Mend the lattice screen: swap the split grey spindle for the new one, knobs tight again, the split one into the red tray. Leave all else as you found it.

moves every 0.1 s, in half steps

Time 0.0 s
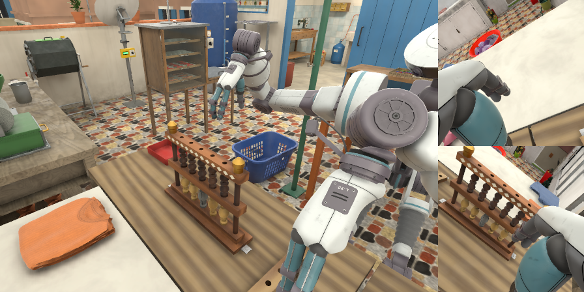C530 R504588473500600500435500424119t521486652i530630654m506630655e556612567 L530595314500600500565500576119t522514652i530370654m506370654e649573290

hold
R500496500 L500494500e496508502
R500486500e490502490 L500484502e490520506
R500474502e482498484 L500472502e486520510
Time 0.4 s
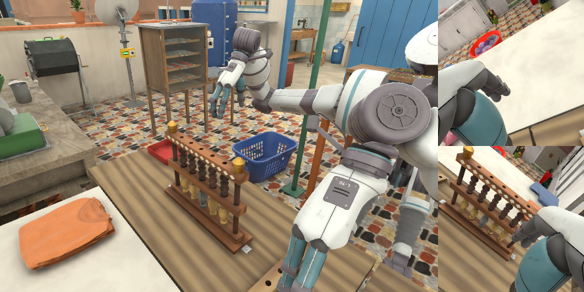C530 R504586473500600500435500424119t521486652i530630654m506630655e555612567 L530592314500600500565500576119t522514652i530370654m506370654e648575290

R500462500e482486484 L500462500e484510512
R502452500500500500500e480474486 L500452500498500500500e484500516
R502444500e478468483 L500444502e484492516
R500448500e482466486 L502450502e486488516
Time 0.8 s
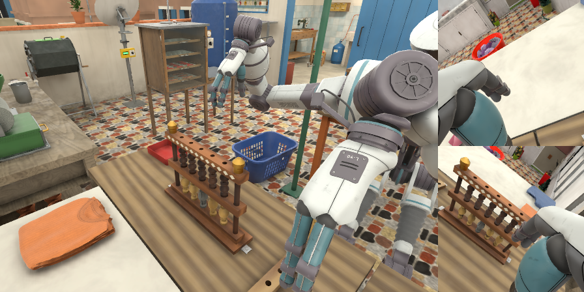C530 R505575473500600499435499424119t521486652i530630654m506630655e551607563 L530581315499600499565501576119t522514652i530370654m506370654e644576293

R498454498e488466492 L500454500e490482514
R500456500500500500500e490466492 L498456498e492478514
R500456500e492466492 L500456500e492478512
R500454500e490464492 L500454502e492478514
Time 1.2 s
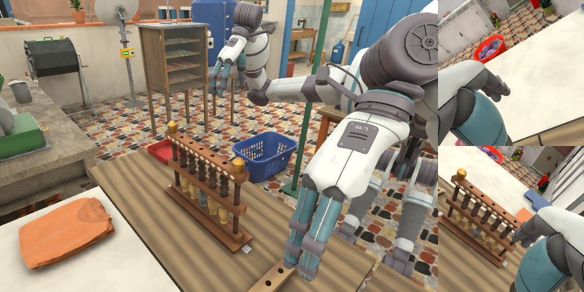C530 R504565473500600499435499424119t521486652i530630654m506630655e548599561 L530571314499600499565501576119t522514652i530370654m506370654e642571296

R500456500e492464492 L500456502e492476514
R500456500e492464492 L498456500e492476514
R500456500e490464492 L500456498e492476514
R500456500e490466490 L500460500e492480514
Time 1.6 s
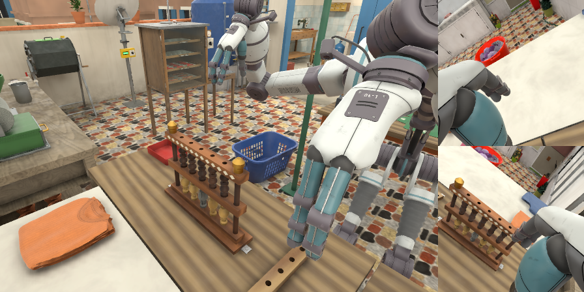C530 R505556473500600499435499424119t521486652i530630654m506630655e546591559 L530561314499600499565501576119t522514652i530370654m506370654e641566299

R500460498e490468490 L500460500e492482516
R500464498e492470490 L498464500e490486518
R498472500e496476490 L500476500e492494520
R498484500e498488490 L500490500e492506520
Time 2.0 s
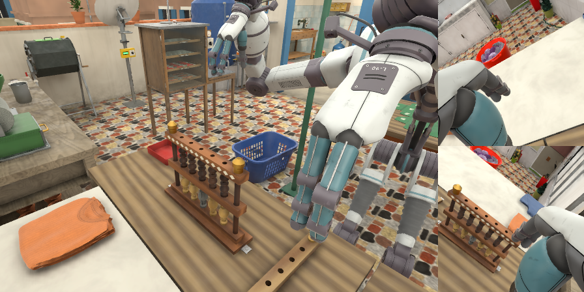C530 R504548473500600499435499424119t521486652i530630654m506630655e544585557 L530554314499600500565501576119t522514652i530370654m506370654e639563303

Re496500490 L498500500e492514516
R500502498502500500500 L498504500502500498500e494512508
hold
R500498500500500500500
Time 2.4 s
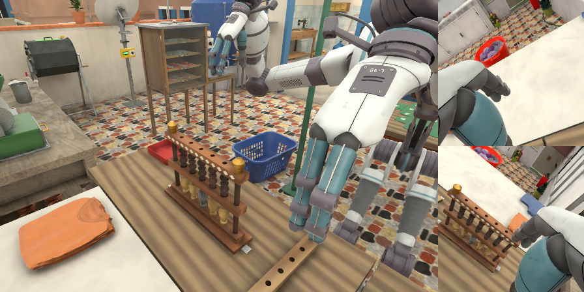C530 R504549473500600500435500424119t521486652i530630654m506630655e544585556 L529555314500600501565499576119t522514652i530370654m506370654e637565305

L502498500
hold
L500498500 B499497500
R500498500 B497494500
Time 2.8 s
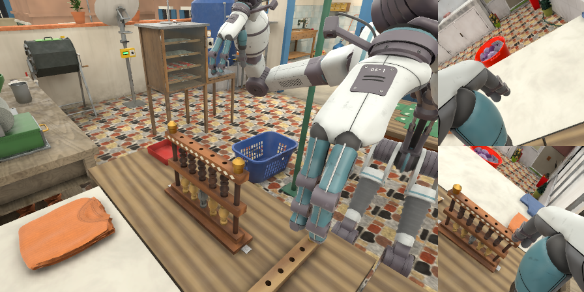C530 R504549473500600500435500424119t521486652i530630654m506630655e544585556 L529555314500600501565499576119t522514652i530370654m506370654e637565305

B495490499
B494487499
B493483499
B491480499
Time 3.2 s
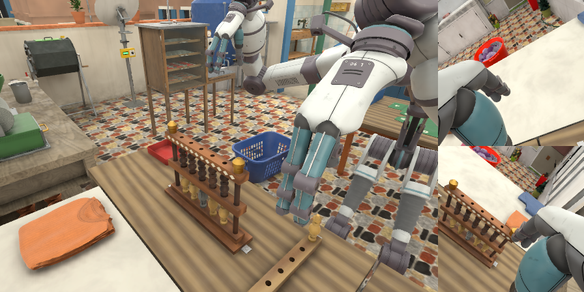C530 R501548480500600500434500425119t521486652i530630654m506630655e542585562 L526555321500600500566500576119t522514652i530370654m506370654e634565311

B489477499
B488474498
B487471498
B486469498
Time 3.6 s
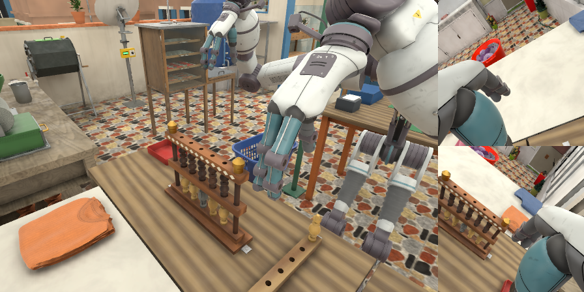C530 R496548493500600500434500425119t521486652i530630654m506630655e537585574 L520555334500600500566500575119t522514652i530370654m506370654e629565322

B485467498
B484465498
B484463498
B483462498
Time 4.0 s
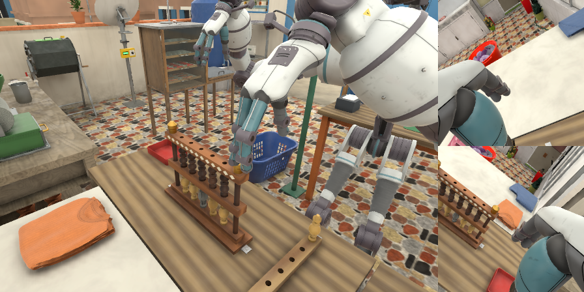C530 R489548509500600500434500425119t521486652i530630654m506630655e531585589 L512555350500600500566500575119t522514652i530370654m506370654e621565337

B482462498
B482461498
B482461497
B482461497
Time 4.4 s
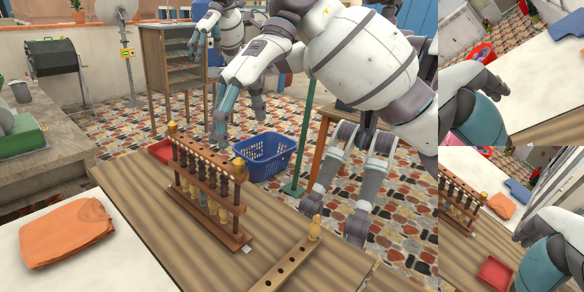C530 R482548527500600500433500426119t521486652i530630654m506630655e524585607 L504555368500600500567500574119t522514652i530370654m506370654e612565354

B483461498
B483462498
B483463498
B484465498
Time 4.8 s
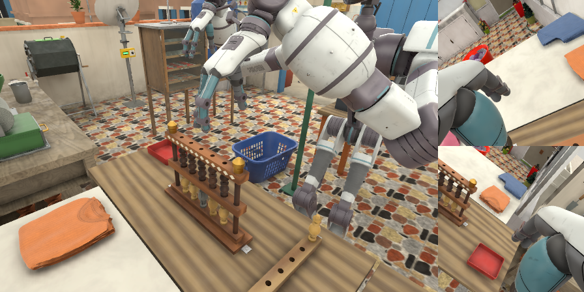C530 R475549545500600500433500426119t521486652i530630654m506630655e518585624 L495555385500600500567500574119t522514652i530370654m506370654e604565371

B485467498
B486469498
B487471498
B488473498
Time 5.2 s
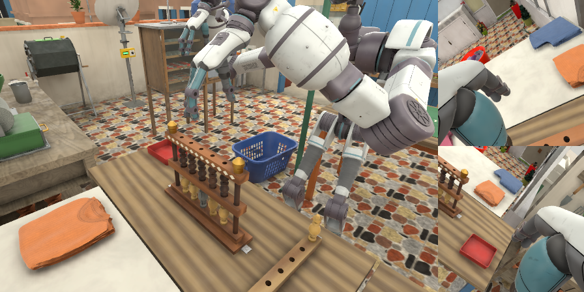C530 R469549559500600500432500427119t521486652i530630654m506630655e512585639 L489555399500600500568500574119t522514652i530370654m506370654e597565385

B489476498
B491479499
B492483499
B494486499
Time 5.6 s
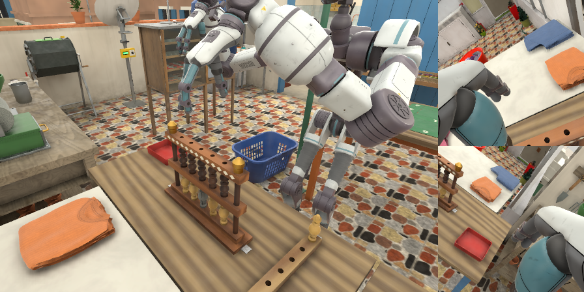C530 R465549568500600500432500427119t521486652i530630654m506630655e509585649 L485555409500600500568500573119t522514652i530370654m506370654e593565394

B495489500
B497493500
hold
hold
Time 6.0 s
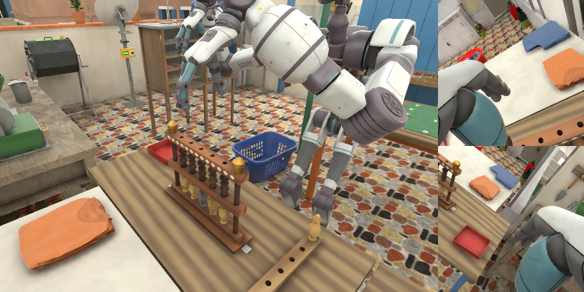C530 R464549571500600500432500427119t521486652i530630654m506630655e507585652 L483555412500600500568500573119t522514652i530370654m506370654e591565398

hold
hold
hold
hold
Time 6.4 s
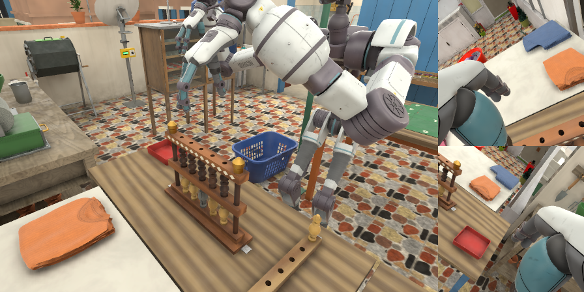C530 R465548570500600500432500427119t521486652i530630654m506630655e507585652 L484555411500600500568500573119t522514652i530370654m506370654e591565397

hold
hold
hold
hold
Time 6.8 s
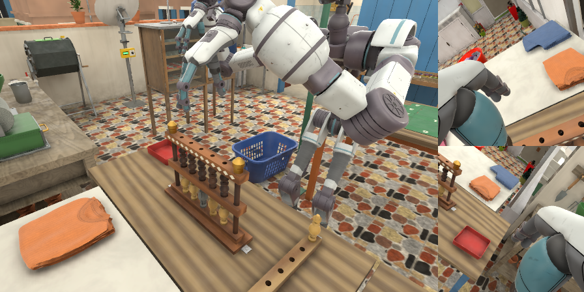C530 R465548570500600500432500427119t521486652i530630654m506630655e507585652 L484555411500600500568500573119t522514652i530370654m506370654e591565398

Li501500500
Li502500500m501500500
Li503500500m502500500
Lm503500500
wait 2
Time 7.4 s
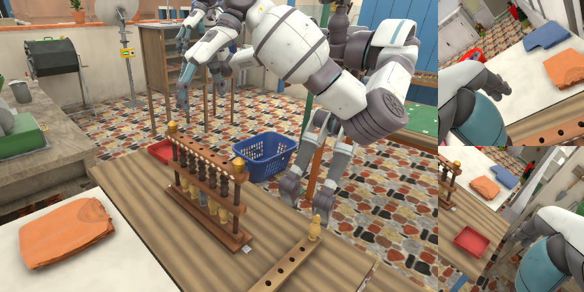C530 R465548571500600500432500427119t521486652i530630654m506630655e507585652 L484555411500600500568500573119t522514652i534371654m509370654e591565398

Li501500500
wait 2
Ri501500500
Ri502500500m501500500
Ri503500500m502500500
Rm503500500
hold
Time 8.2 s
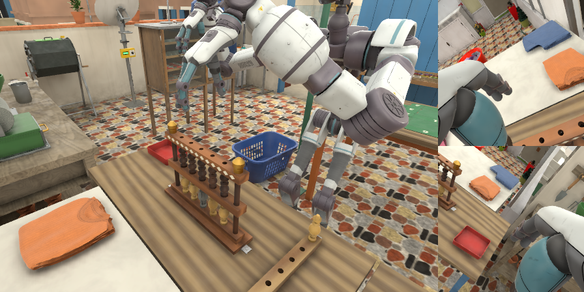C530 R465548570500600500432500427119t521486652i533629654m508630655e507585652 L484555411500600500568500573119t522514652i534371654m509370654e591565398

hold
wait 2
R496506492498500502500t500502501i501495501m500498500 L502500498500502500500t500498501i500505501m500502500e506494494
R492514484494500502500t500505501i501491501m500494500e516504510 L502502496500504500500t500495501i500509501m500506500e514488488
R485526468486502506500t500509501i500490500m500491500e528512519 L504504492500508500500t500491501i500511500m500509500e522486485
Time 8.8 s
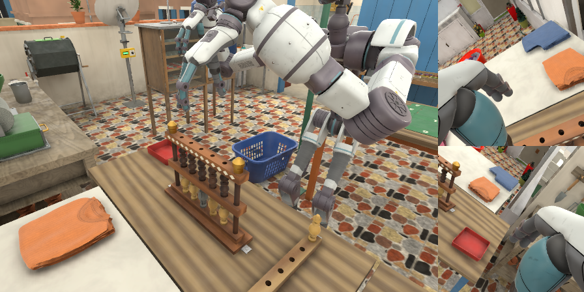C530 R463550569499600498432498427117t521488652i534624655m509628654e508585653 L484555411500600500569500572117t522512652i534376655m509372654e592564396

R477536453480502508500t500511501i500490500m500490500e532530511 L508506490500512500500t500489501i500510500m500510500e526490481
R471548439474502511500t500511501i500490500m500489500 L512506486500516500500t500489501i500509500m500511500
R466554429470504513500i500490500m500489500 L514506480500520500500i500510500m500511500
R464560425470502513500i500490500m500489500e533582475 L515512478502524500500i500511500m500511500
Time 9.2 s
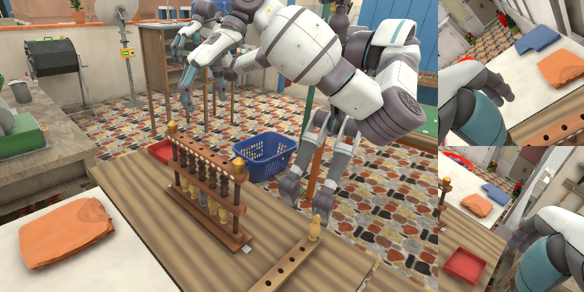C530 R457559556492598481431481430089t522502655i534610655m509614654e515594653 L486556408501600500577500564089t522498655i534390655m509386654e598563393

R464558423470502515500t500502498i500490500m500490500e533584469 L517510476502526500500t499498498i500511500m500511500
R466556419470502515500t500505499i500489500m500490500 L517510476502526502500t499495499i500510500m500511500
R468554417474504513500t500508500i500489500m500489500 L517510476500526502500t500492499i500510500m500511500
R474548411478506511500t500510500i500494500m500489500 L517512476500526500500t500490500i500505500m500510500
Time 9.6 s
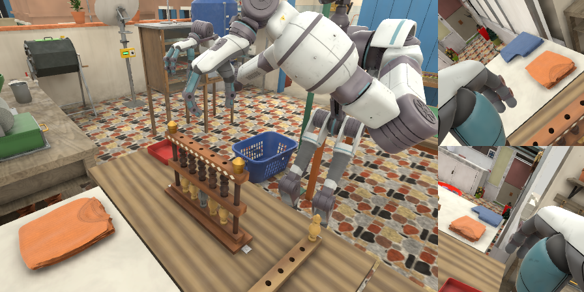C530 R448571539482591463432461437071t522507653i534597655m509600655e520608647 L489558403500600500588500547070t521493653i534403655m509400654e605567389

R478542405482508512500t500511500i500495500m500494500 L517510476502526500500t500490500i500505500m500505500
R484534400488510510500t500510500i500496500m500495500 L517512476502526500500t500489500i500504500m500505500
R490526396492514506500t500510500m500496500 L517510476500526500500t500489500m500504500
R496516394496518502500t500503500i500498500m500497500 L517510476500524500500t500497500i500503500
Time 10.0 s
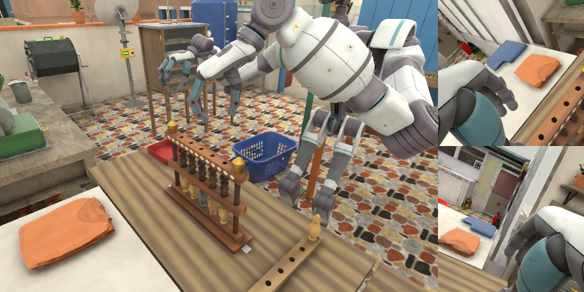C530 R444579518474586457430452446051t522520654i534591655m509592655e515611641 L493561398500600500596500529051t521480653i534409655m509408654e611569387

R502508396502518498500m500499500e415470442 L517510478502524500500t500501500i500501500m500501500
R506500412504516498500t500501500e417462444 L514510480502520500500t500499500
R506496432506514496500t500504500i500499500m500499500 L510506484500516500500t500497500i500501500m500501500
R507494444506514496500t501519497i499492499m500491498 L508504488500514500500t501482497i499508498m500508498
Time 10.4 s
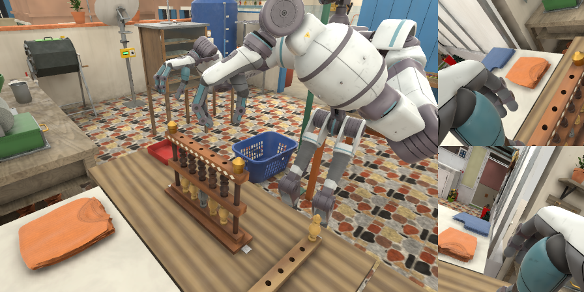C530 R444580499471588463423456454048t522522654i534590655m509591654e498603630 L496563393500600500599500514048t521478653i534410655m509409654e615571386

R507492446506514496500t500502500i500501500m501500500 L508502490500512500500t500498500i500499500m501500500
R509492448506512494500t500498500m500502500e441462441 L508506490500512500500t500501500m500498500
R509490450506512492500e447468437 L508506488502512500500
R507490454506512492500 L508506488502512500500
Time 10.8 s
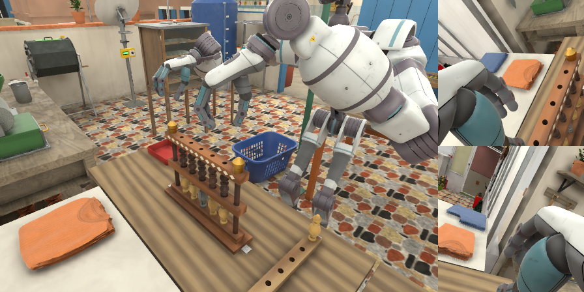C530 R445578488471591470417461461044t522526653i533590655m509590654e485596617 L497563391500600500600500505044t521474653i534410655m509410654e617572385

R509492452508510492500 L506506490500512502500
R509490446508512492500 L508506488500512502500
R511486438510516490500 L510506486500514500500
R514486430510518488500 L510506484500516500500
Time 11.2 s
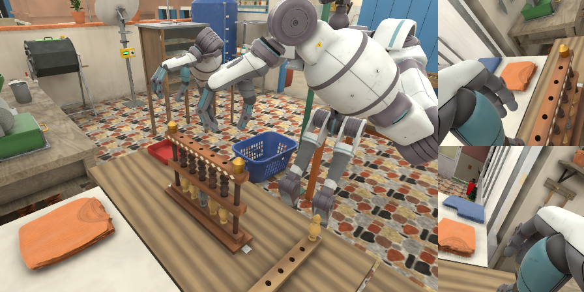C530 R447576477475594478411469467045t522525653i534591655m509590654e477598593 L499565389500600500600500495044t521474653i534409655m509410654e619573385

R514484430510516488500 L510508484500516500500
R511486438510514488500 L510506486500516500500
R511488444508514490500e488484396 L510504490500514500500
R511488444508514490500e476450425 L508504490500514500500
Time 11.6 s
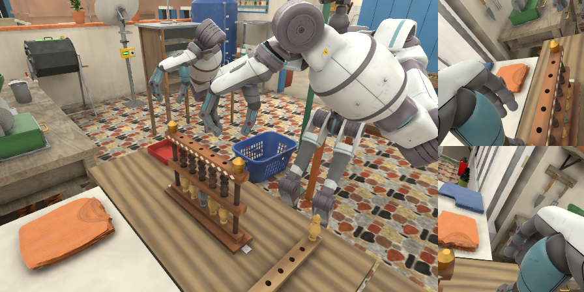C530 R450574464482598487405480476045t522525653i534591655m509590654e473597567 L501566386500600500599500483044t521474653i534409655m509410654e620573385

R511488444508512490500e459404461 L508504488500512500500
R509488450506512490500e456382479 L506502488500510500500
R509492454504512490500e466388479 L506504490502510500500e506494496
R509490452504512488500e477398469 L506504492500510500500e506494496
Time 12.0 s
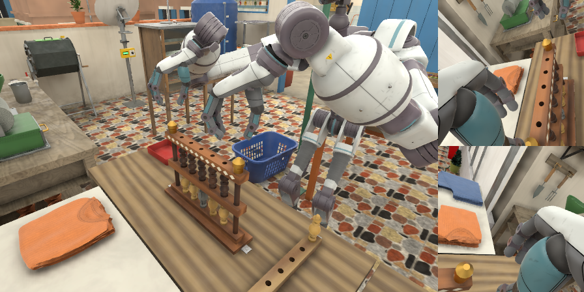C530 R453571453488599494402487485045t522525653i534591655m509590654e465575560 L503567384500600500597500475044t521474653i534409655m509410654e621573384

R509488446506514486500e483400456 L508504490500512500500
R511488436506516486500e491402440 L508506490500512500500
R509488438504514488500e497416444 L506506488500510500500
R507490456502508490500e501442460 L504502492500508500500
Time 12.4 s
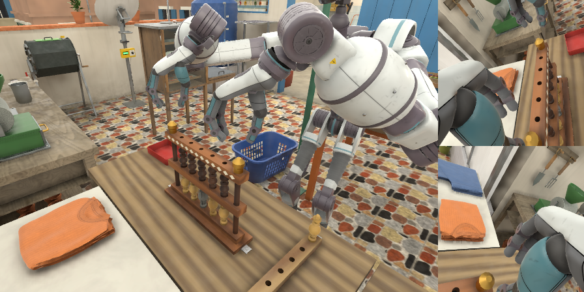C530 R455569440497600499400497495045t522525653i534591655m509590654e463554548 L504568381500600500594500467044t521474653i534409655m509410654e622572384

R505494478502504494500e503472476 L504502498
R502496494500502498500e500490494 L500498502
hold
R498502502
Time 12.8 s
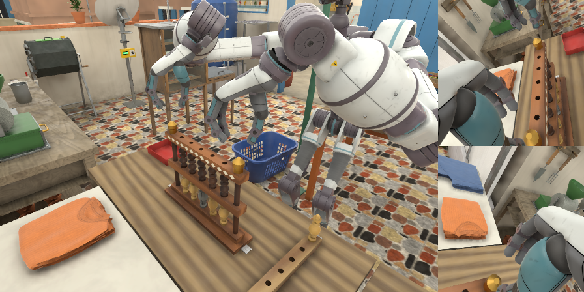C530 R456568438500600500400500498045t522525653i534591655m509590654e463550545 L505568381500600500594500465044t521474653i534409655m509410654e621573384

hold
hold
R500504500500504500500 L502504500500504500500
R500510502500508500500e500490500 L502510500500508500500
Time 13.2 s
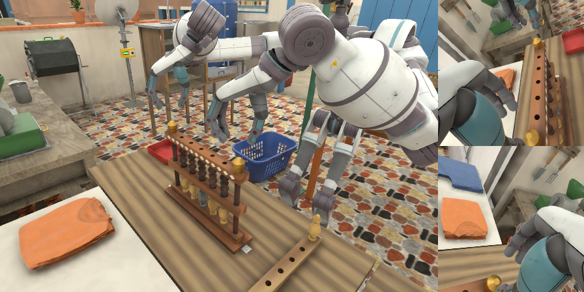C530 R455568437500600500400500499045t522525653i534591655m509590654e463551545 L505568381500600500593500464044t521474653i534409655m509410654e622573384

R498520502500514500500e498476504 L502520500500516500500
R498528502500522500500e500466496 L502528502500522500500
R498538502500530498500e500464494 L502538502502528500500
R498540502500534500500t500501500i500499500m500499500e502458488 L502540500500534500500t500499500i500501500m500501500
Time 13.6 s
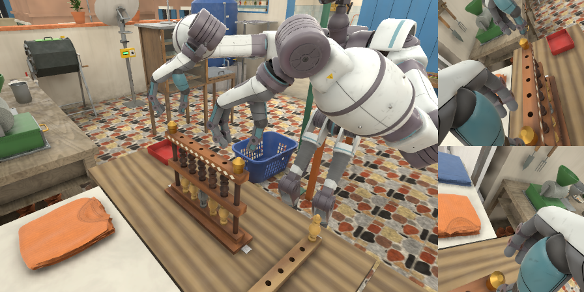C530 R455573438500600500401500511045t522525653i534591655m509590654e463544544 L505573381500600500588500453044t521474653i534409655m509410654e621575385

R498544502500536500500t500504500i500498500e504458482 L504548500500536498500t500497500i500502500
R498540500500536500500t500501500i500499500e507460478 L502540502500536498500t500499500i500501500
R498536502500532500500e507468478 L500536502500532500500t500496500i500502500m500501500
R500530502500526500500e507476478 L500528500500526500500t500501500i500499500m500500501
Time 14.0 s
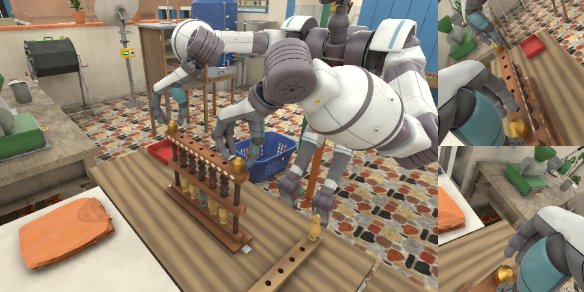C530 R455583438500600500408500539042t522527653i533589655m509589654e464536540 L506583381500600500571500429041t521472653i534411655m509411654e617577387

R500520502500518500500e504486486 L500520500500518498500i500499500
R500510500500512500500t500501500i500499500m500499500e504490486 L500510500500518498500t500501500i500501500m500501500
R502506500500516498500t500503500i500498500e506476484 L500506502500550500500i500501500
R500502500500522500500t500501500i500499500e508464480 L500502502500586500500e438424507
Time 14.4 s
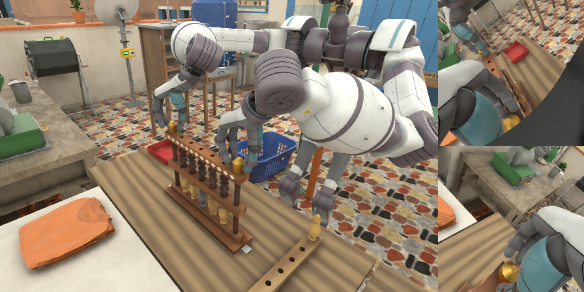C530 R455586438500600500414500551041t522528653i533588655m509589654e465533537 L506586381500600500552500415041t521473653i534411655m509411654e612575388

R498498500500520500500t500504500i500498500m500498500e508468482 L498500500500584500500e438412505
R498500502502516500500t499499500i500501500m501500500e506480488 L500496496500566498500
R500498500500514500500i500501500e506482486 L500500500500556498500e448448517
R500500500500514500500t500499500i500499500m500499500e506480486 L498498502500554498500i500501500m500501500e462426511
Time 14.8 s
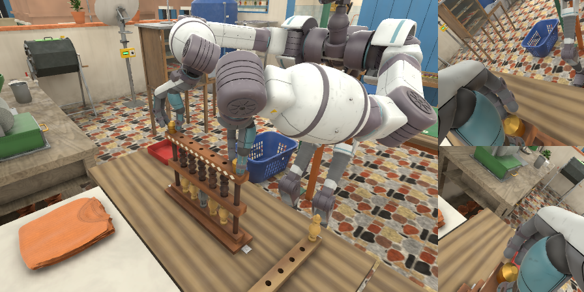C530 R455586438500600500422500562040t521528653i533588655m509588654e466527534 L506586382500600501501501400041t521473653i534411655m509412654e600560391

R500500500500518500500i500494500m500495500e508476484 L500498500498552500500t500496500i500505500m500505500e472404503
R500500500500524500500i500491500m500492500e510474480 L502496498498548500500t500493500i500508500m500508500e476402507
R500496500500518500500m500490500 L502496496500530500500t500490500i500510500m500510500
Ri500495500m500496500 Lt500491500i500505500m500505500e494480506
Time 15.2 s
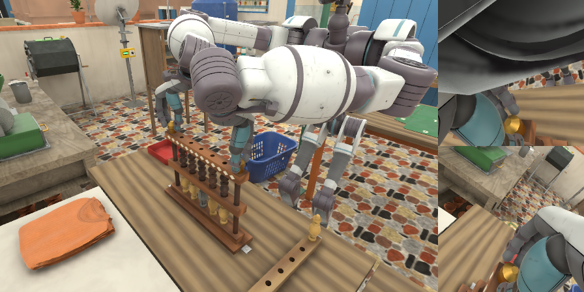C530 R455586438500600499431500573032t521528653i533580655m509580654e468523531 L506586382500600501468500405027t521466653i534419655m509419655e595543393

R500502500i500499500 L500504498t500502500i500501500m501500500
Rt501511498i500496499m500497499 Lt501488497i499507498m500506497
Rt500501500i500499500m500499500 Lt503472490i498515495m499515493
R500500500500494500500t500505500i500498500m500499500e500492502 L500500500498494500500t505459483i497522492m498521491
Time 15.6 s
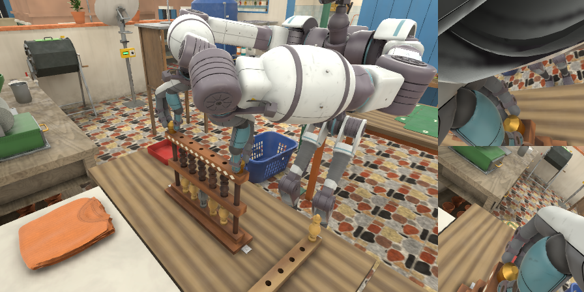C530 R455586438500600500431500573026t522531653i534577654m509578654e468523531 L506586382500600501468501405023t521464653i534421654m509420654e595543393

R500500500500460500500t501521495i499491497m499492497e503446526 L500500498498460500500e539488475
R500500500500422500500t504537488i497483494m499484493e499426560 L500500500500422500500t506460483i496522492m499522491e585490456
R502498502500400500500t504542483i497481492m499481491e490450584 L502500500500400500500t507462484m500521491
R500498502500394498500 L498500500500392502500t510464485i496519493m500520491
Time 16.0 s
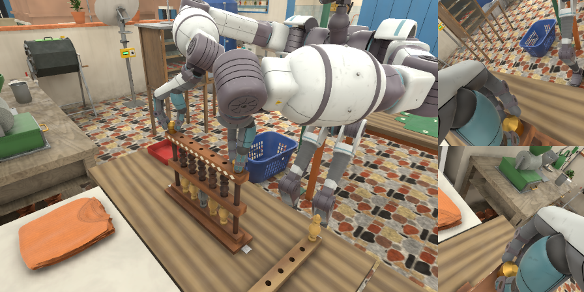C530 R455587438500600501406500533020t529535653i533577654m509575653e468512541 L506586381501600499514499401020t516462652i535423654m507421654e609542385

R498498502498392498500t496539484i497477492m499482492 L496500498500392502500t512467488i496516495m501518493
R498498500496394498500t492537485m499483492 L498502498500394504500t510470489i496515495m501516493
R500498502498402500500t491534487i497479493m499485493 L500502498500400504500t506473491i496515495m501514495
R502498502498410500500t492531489i497483494m499486494e488528590 L500502498500410504500t503475491i496514495m500512495e588480482
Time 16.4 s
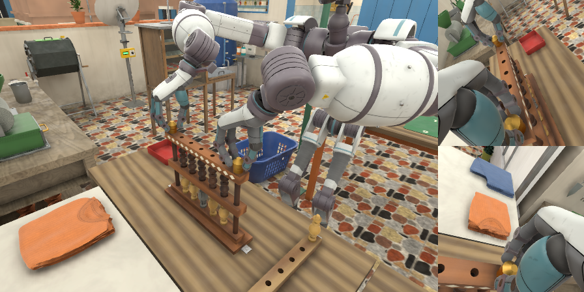C530 R455586438500600501409500459020t528535653i534577655m509575654e464517562 L506586381502600499579498439021t523463653i535421655m508423654e633542377

R500498504498416498500t491525491i497486495m499488495e496512580 L500502500500418504500t502477493m500511496
R498498506498422498500t493520493i498488496m500489495e505484562 L500502500500424504500t500478493i497513496m500509496
R498500506498428498500t493517495i498489497m500490496e511460542 L500502500500428502500t500476492i497515495m500510496
R498498506498432498500m500489496 L500502498500430502500t500475491
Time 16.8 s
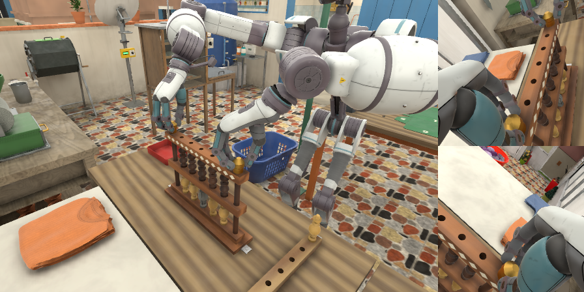C530 R455586438499600500446500416022t523535653i535577655m509578654e465514574 L506586381501600501600499492021t524464653i535421655m508423654e644534376

R496498504500434498500t496520494i497488496m499486495e499510522 L498502500498434502500t500472490i496517495m500512495e514456504
R494500504500436498500i497487496m499485494 L498500500498436500500t500470489i496517494e500450506
R494500504500436498500 L498500498498436500500m500513494
R494500504500436498500t499521494 L498500498498436500500i497518494
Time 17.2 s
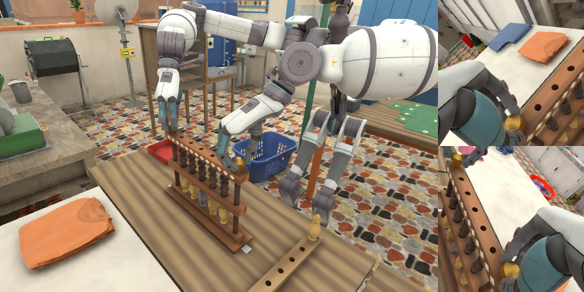C530 R456586438499600500492500400022t521535653i534576655m509579655e464518576 L506586382500600501592500539021t524464653i534421654m508424654e645525377

R494500504500436498500 L498500498498436500500e470476507
R492500504500434498500 L498500498498434498500
R492500502502428498500e493536456 L496500498498426498500t500471490i496516495m500511495e444478513
R492500502502420498500e495530438 L496500498500420498500e430474518
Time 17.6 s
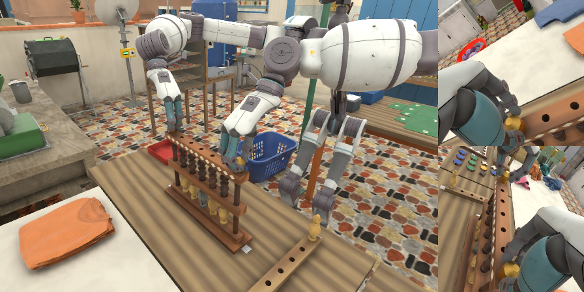C530 R456586438500600499540500409022t521535653i534576655m509579655e462527570 L506586382500600501562500579021t524464653i535422654m509424654e636521379

R492500502502412500500e498528418 L496500496498414498500
R494500500502404500500t499519494e504520402 L496500496498404498500t500473491i497514495m500510496
R494500500502398500500 L496500496498396498500
R494500500502396500500e517510380 L498500496498394496500t500474492i497513496m500509496e393496538
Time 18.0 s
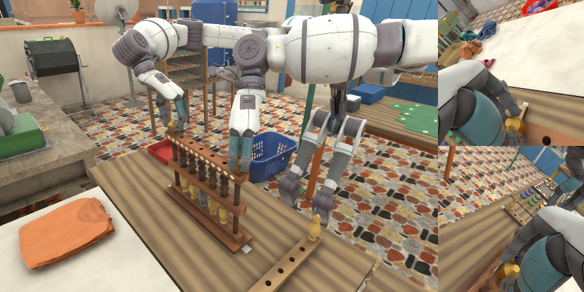C530 R456586438500600499590499456022t520535653i534576655m509579655e462532552 L506586382499600501497499600021t522465653i535423654m509424654e618518384

R494500498502394500500 L498502496498394496500i497512496e393462556
R494500498504394502500 L498502496498394496500t502474492e394432572
R496500498504410502500t501520494 L498500496498408496500e410438570
R496498498504438502500 L498498496498438498500
